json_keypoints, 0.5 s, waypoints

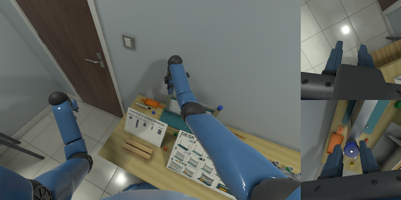R 703 -135 275, -1 0 -100, -99 -15 0, 33. L 554 488 240, 30 24 -92, 47 -88 -7, 32. Base. Head 0 52. Camera 106 0 918, 62 0 -78, 0 -100 0
{"right": {"points": [703.4, -135.6, 394.6, 729.2, -131.2, 274.5, 676.3, -138.9, 274.7]}, "left": {"points": [517.7, 459.2, 350.9, 566.7, 465.3, 238.4, 541.9, 511.3, 242.3]}, "base": [0.0, 0.0, 0.000], "head": [-0.001, 0.900]}

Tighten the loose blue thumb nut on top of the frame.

{"right": {"points": [702.2, -135.5, 394.6, 720.6, -132.1, 274.6, 683.7, -138.4, 274.6]}, "left": {"points": [517.7, 459.3, 350.9, 566.6, 465.3, 238.4, 541.8, 511.4, 242.3]}, "base": [-0.1, 0.0, 0.001], "head": [0.000, 0.902]}
